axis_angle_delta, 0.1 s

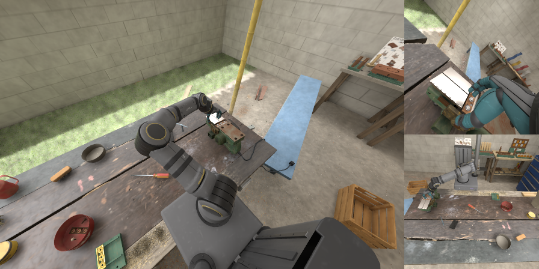R 414 -302 980, 0 0 -100, -11 -99 0, 53, tips 13 7 105, 20 73 106, 5 73 105. Base. Head -38 52. Camera -1 112 1560, 49 -39 -78, -62 -78 0

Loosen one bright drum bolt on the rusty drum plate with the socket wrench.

position: 6.1 4.7 -0.8; rotation: 0.00 0.00 1.00 12.5; gripper: 3.0; thumb: 0.0 1.5 0.0; index: 0.0 -1.0 0.0; middle: 0.0 -1.2 0.0
base: 0.0 0.0 0.0
head: 0.1 0.0
